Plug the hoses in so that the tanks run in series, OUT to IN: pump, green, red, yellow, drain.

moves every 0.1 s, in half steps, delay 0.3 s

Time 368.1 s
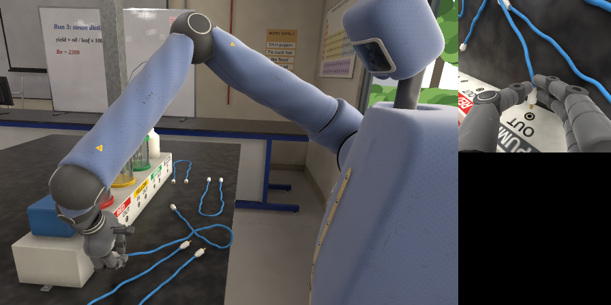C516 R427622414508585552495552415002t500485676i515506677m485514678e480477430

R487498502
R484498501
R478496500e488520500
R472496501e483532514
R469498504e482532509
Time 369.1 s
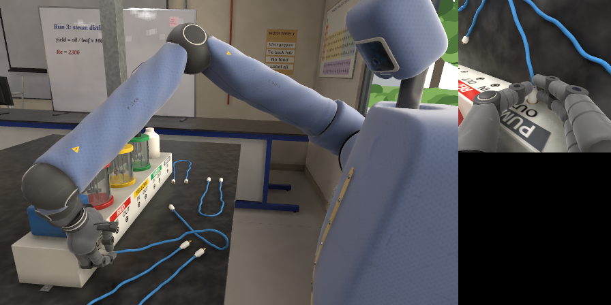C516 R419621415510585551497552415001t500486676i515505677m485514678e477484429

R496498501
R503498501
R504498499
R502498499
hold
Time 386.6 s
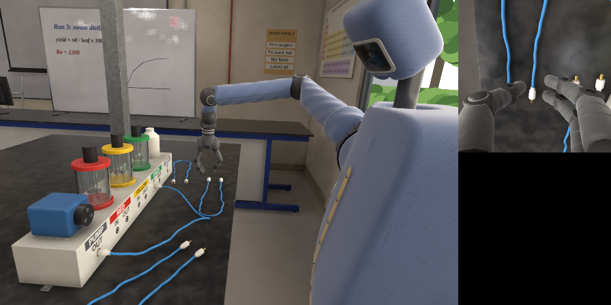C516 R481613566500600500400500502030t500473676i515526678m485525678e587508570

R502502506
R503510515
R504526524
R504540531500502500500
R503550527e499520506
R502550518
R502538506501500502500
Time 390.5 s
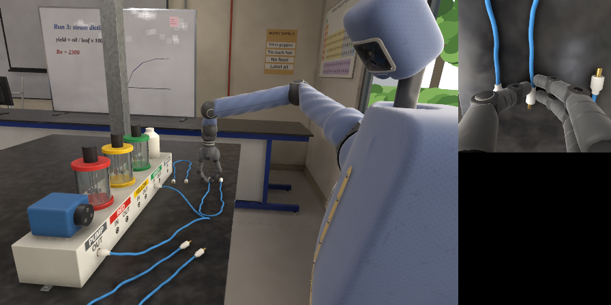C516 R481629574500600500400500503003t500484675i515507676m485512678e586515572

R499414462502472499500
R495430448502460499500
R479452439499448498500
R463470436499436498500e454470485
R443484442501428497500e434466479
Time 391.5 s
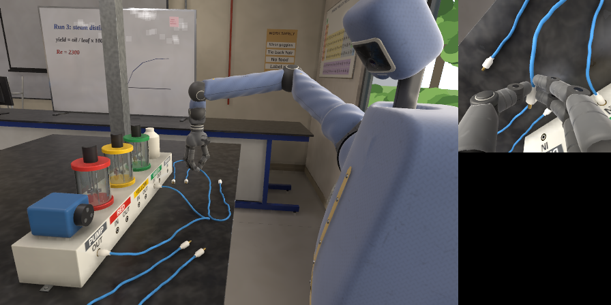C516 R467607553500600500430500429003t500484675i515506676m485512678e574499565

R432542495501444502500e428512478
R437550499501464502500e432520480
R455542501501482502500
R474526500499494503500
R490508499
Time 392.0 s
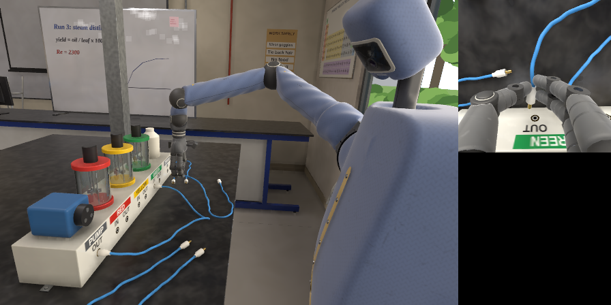C516 R449614550500600500483500402003t500484675i515506676m485512678e553497558

R501500497501500502500
hold
R501496497
R499496498
R494498499501492502500
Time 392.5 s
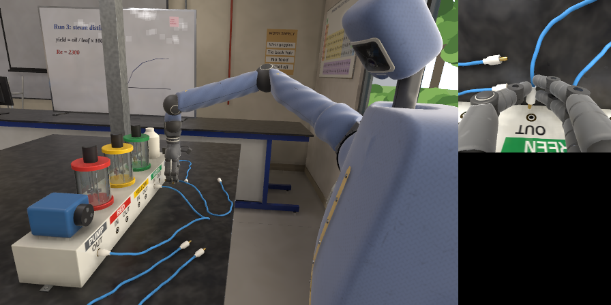C516 R442621551500600500491500400002t500484675i515506676m485512678e546500556

R487498499499484503500
R484498498499486503500
R484498498501490502500
R484496498501494502500
R486496500
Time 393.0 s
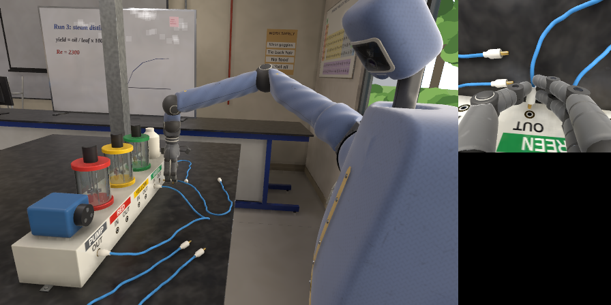C516 R440621551499600500498500400002t500484675i515505676m485512678e545500556

R486496500
R483496499
R477496498
R471496500
R468496499e466518489
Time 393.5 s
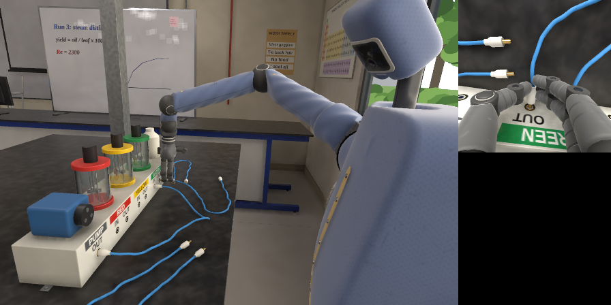C516 R435621551498600500502500400002t500484675i515505676m485512678e542500554

R464496500e472528494
R469496501e479524497
R474496500
R484496498
R493494497
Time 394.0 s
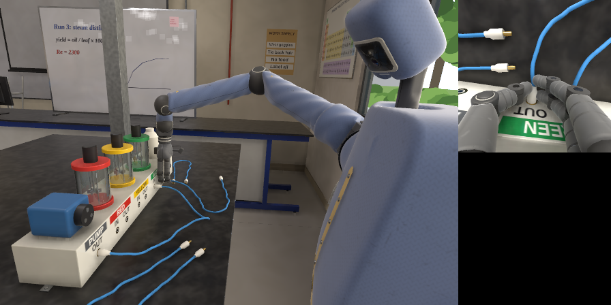C516 R432621552499600500501500400002t500485675i515506676m485513678e537503552

R499494496
R504494495
R504494495
hold
hold
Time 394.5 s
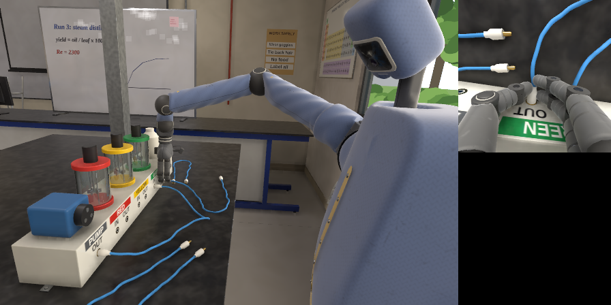C516 R432621552498600500501500400002t500485675i515506676m485513678e538504553

R498496494t500524487i500483491m500477489
Rt500510495i500497497m500491495
Rt500494500i500514501m500507499
R499496496t500488502i500519502m500512500
Rt500488502i500518502m500514501
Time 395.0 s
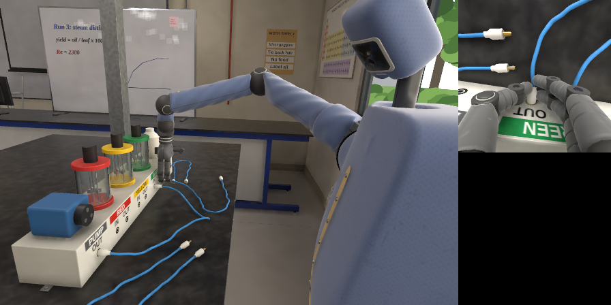C516 R432621552498600500502500400002t500485675i515506676m485513678e539504554

Rt500491502i500510501m500508501
Rt500497500i500503500
hold
R503496498t500501500
hold
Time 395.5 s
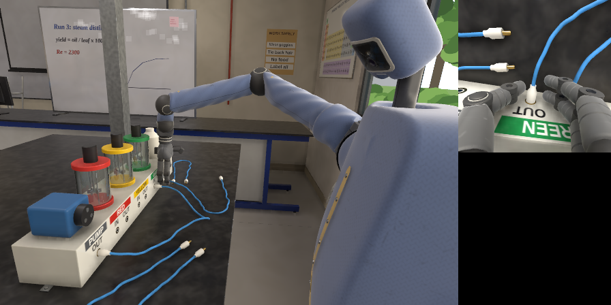C516 R432621552498600500502500400032t500472677i515526678m485526678e539504554

hold
hold
R506484498
R513470498
R528452503501508497500
R544440509501518497500
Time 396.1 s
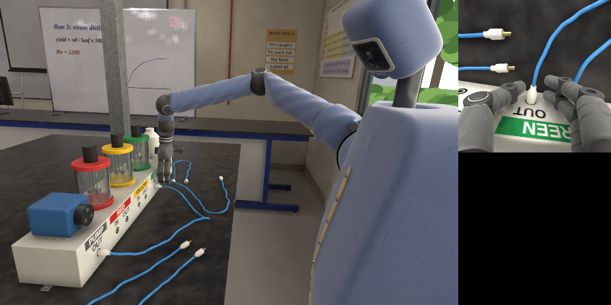C516 R432621552498600500502500400031t500473677i515526678m485526678e539504554

R563444519499530498500e555482519
R577458530499544498500
R587476538499556498500
R592492538499564498500
R596498530499568498500
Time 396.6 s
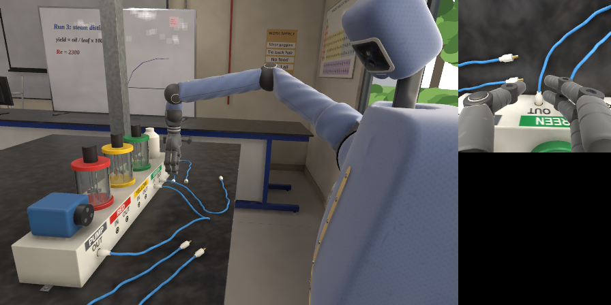C516 R444608555499600500484500401031t500473677i515526678m485526678e550499557

R598496522501568497500e583508524
R600492521501564497500e588496517
R602488521500562500500e594512519
R604494523499564498500e598530522
R598500522499562498500e589536518
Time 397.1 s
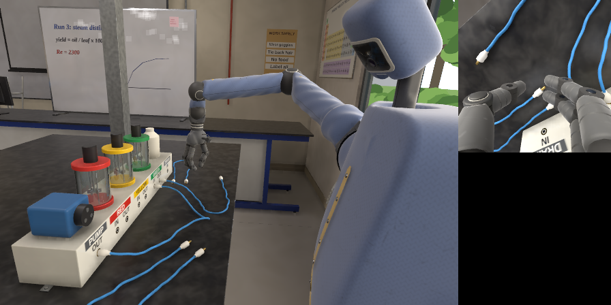C516 R467607564499600500434499425031t500473677i515526678m485526678e575503567

R581514518499552498500e571536513
R563526511499540498500e553528508
R537528505501526497500
R517522501502512499500
R506510498
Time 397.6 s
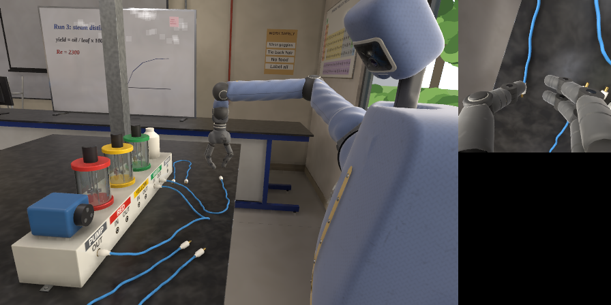C516 R495608570499600500403499477031t500473677i515526678m485526678e601509572

hold
R502496499500500500500
hold
hold
hold
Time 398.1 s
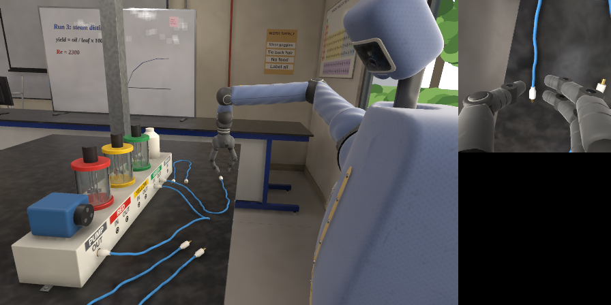C516 R499613571500600500401500486031t500473677i515526678m485526678e606513572

R499496496
hold
hold
R501498497
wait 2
R501502504
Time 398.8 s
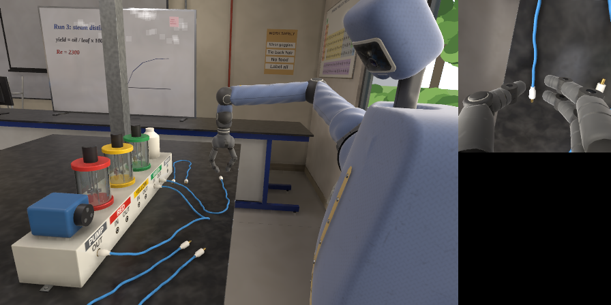C516 R499613571500600500401500486031t500473677i515526678m485526678e606512572

R498512516
R498528526
R496540531500502500500
R498548526
R500552514e488514503
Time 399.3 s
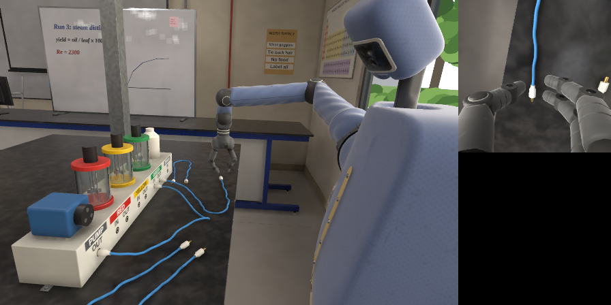C516 R499615574500600500401500486031t500473677i515526678m485526678e605513572

R502540506
R500524500
R501512497
R501504497
hold
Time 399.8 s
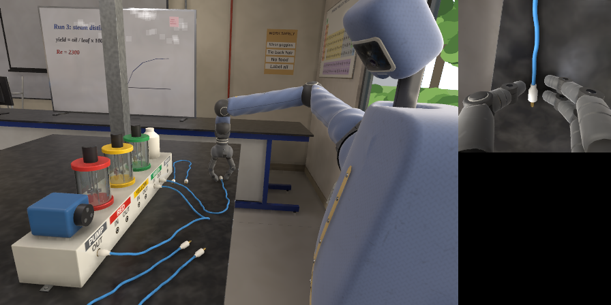C516 R498628579500600500401500487031t500473677i515526678m485526678e603516573

hold
Rt500505500i500496500m500495500
R501502497500500500500
Ri500496500m500495500
R501502497t500505500i500496500m500495500
Rt500505500i500496500m500495500
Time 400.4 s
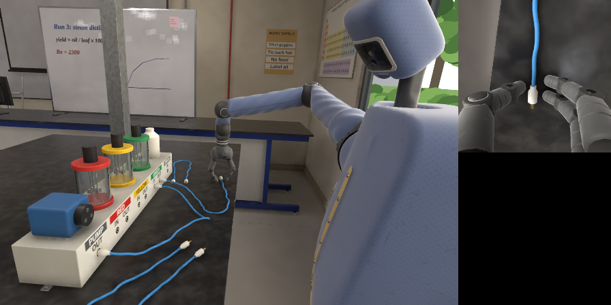C516 R498629579500600500401500487030t500473677i515525678m485525678e602517573

Rt500505500i500496500m500495500
Rt500506500i500496500m500495500
Rt500506500i500496500m500495500
Rt500506499i500496500m500495500
Rt500506499i500496500m500495500
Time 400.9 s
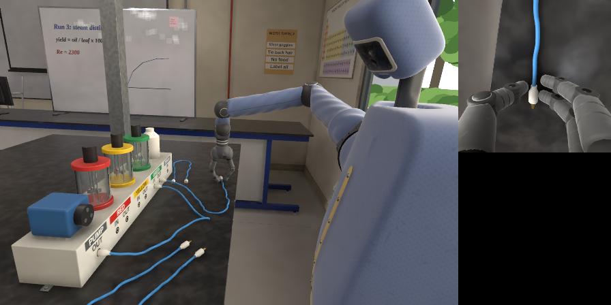C516 R498629580501600500401501487018t500477677i515519678m485518678e602517573

Rt500501499i500496500m500500499
Ri500496500
Ri500496501m500501500
Ri500496500
Rt500499500i500495500
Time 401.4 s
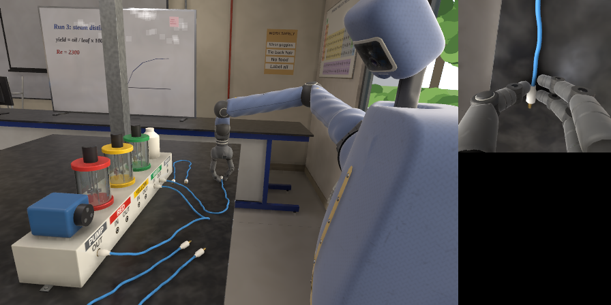C516 R498629580501600500401501487010t500481677i515513678m485513678e602517573

Rt500512496i500492497m500491497
Rt500524490i500483492m500482492
Rt500532483i500477487m500475488
Rt500531483
Ri500477488m500475488
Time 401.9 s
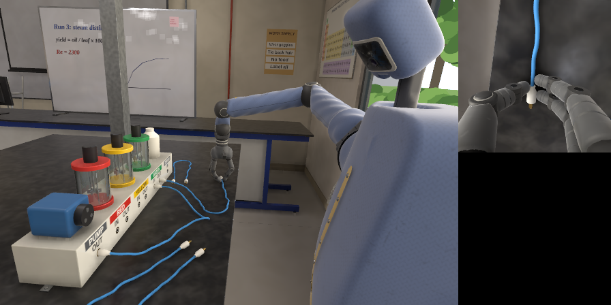C516 R498629579500600500401500487007t500481676i515508678m485514678e602517573

Rt500529484
hold
hold
R501486494
R499470491500496500500
R484448475500488500500
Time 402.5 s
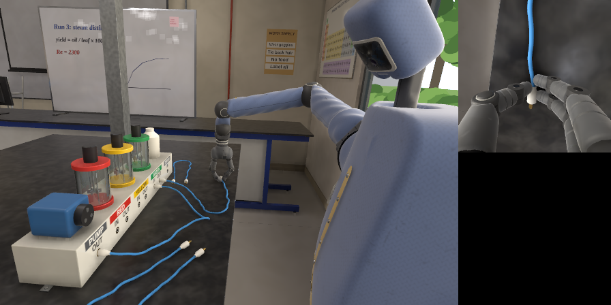C516 R498630580500600500401500487003t500484675i515507677m485513678e602517573

R469432456500478500500
R449430433502466499500e445452486
R434438414501458497500e426446482
R426450402499454498500e416450478
R425462401499454498500e417452476
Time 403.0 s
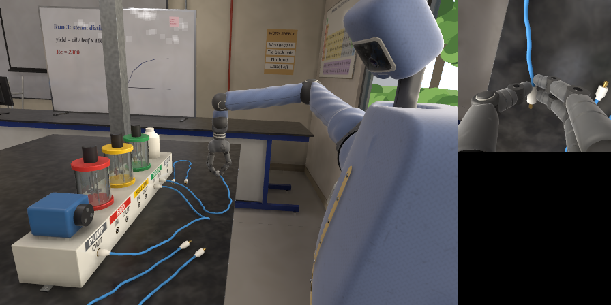C516 R492618573499600500403499474003t500484675i515507677m485513678e600513573

R427468400500454500500e413460473
R425470396498454501500e414466471
R426474395498456501500e410468466
R425476394498460501500e411470463
R429474389498466501500e410472458
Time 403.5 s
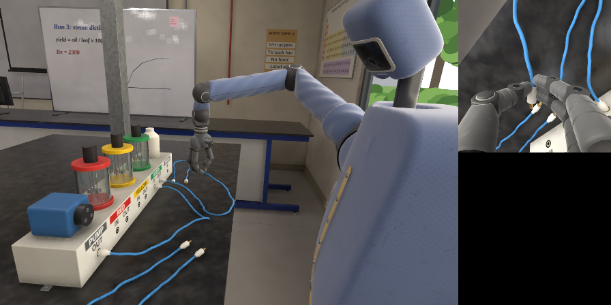C516 R472607547500600501424501435003t500484675i515506677m485513678e578498566

R434476388498470501500e414476456
R440482384498474501500e417480454
R450488380498478501500e420488455
R462500374498480501500e425494456
R475514371498480501500e426500457
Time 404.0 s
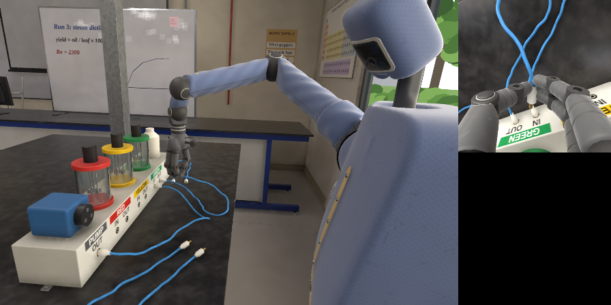C516 R452601517500600501450501413003t500484675i515506677m485513678e552488554

R486526370498478501500e429506458
R492528371498476501500e431508457
R495528372498478501500e430510452
R491524370498480501500e429510446
R487528375497480499500e424514440
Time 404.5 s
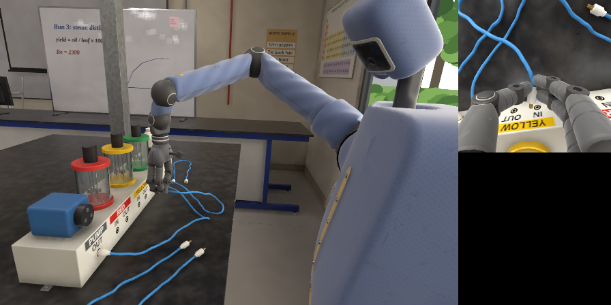C516 R443605482500600501470501405003t500484675i515506677m485513678e531485540

R478532383497482499500
R469538410498488501500
R465542439498492501500
R470534469498496501500
R479524490
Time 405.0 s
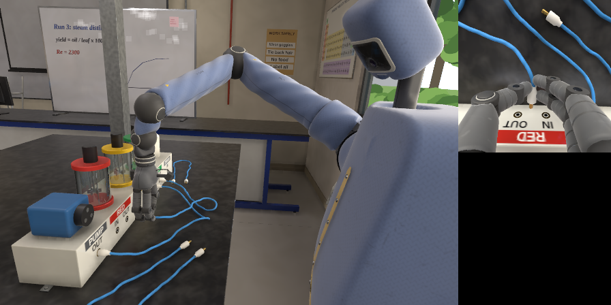C516 R438613449501600500488500401003t500484675i515506677m485513678e510487523

R491512497
Re498500497
R501496497
hold
hold
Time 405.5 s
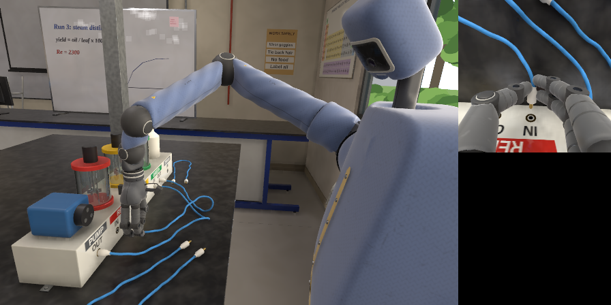C516 R432621443500600500491500400003t500484675i515506677m485513678e500493516

hold
hold
R502498499
hold
R502498499
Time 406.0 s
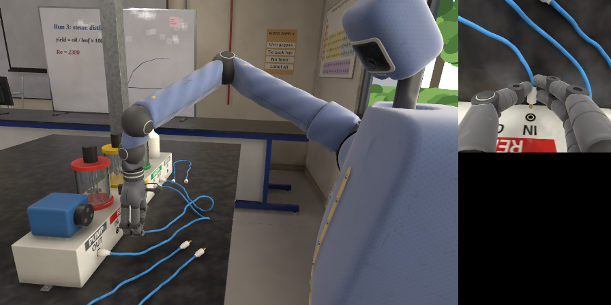C516 R432621443500600500491500400003t500484675i515506677m485513678e500492516

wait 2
R494498499501496502500
R487498499501492502500
R484496498501490502500
R486496500
R486496500500496500500
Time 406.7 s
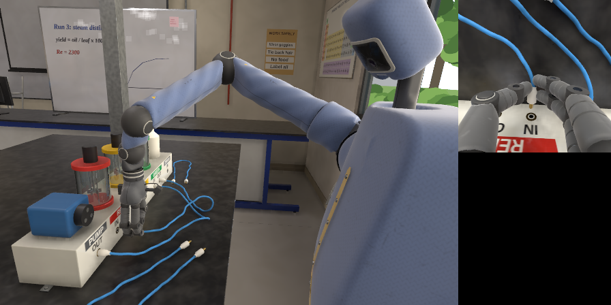C516 R431621444499600500493500400003t500484675i515506677m485513678e500492516

R487498499
R484498498
R482496498
R477496498
R471498500
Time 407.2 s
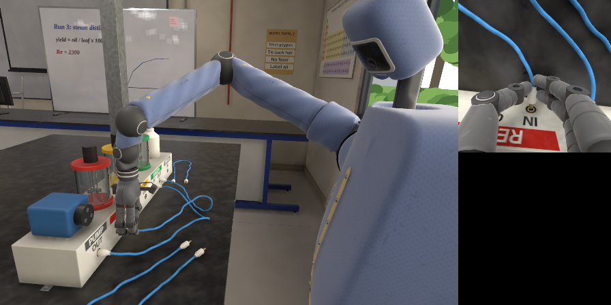C516 R427621444499600500498500400002t500484675i515506677m485513678e499492514

R467498500
R462496501
R469498501
hold
R481498500501500504500
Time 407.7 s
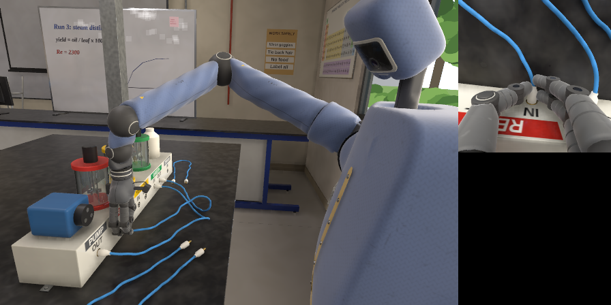C516 R422621445501600500498500400002t500485675i515506677m485513678e496493511

R492498498
R499498498e507494507
R503498498e507494507
R505498497
hold
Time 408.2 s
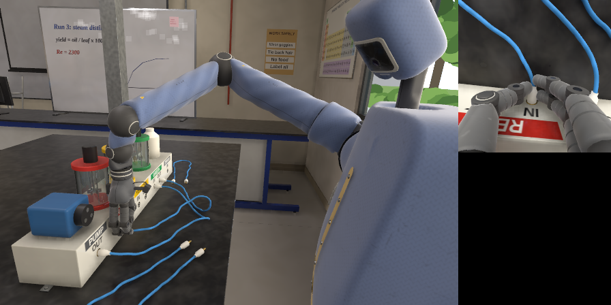C516 R422621445500600500497500400002t500485675i515506677m485513678e496494511

hold
R501498497t500526486i500483490m500478489
R498498497t500512494i500497496m500491495
Rt500495500i500514500m500507499
Rt500488502i500519502m500512501
Rt500487502i500518502m500513501
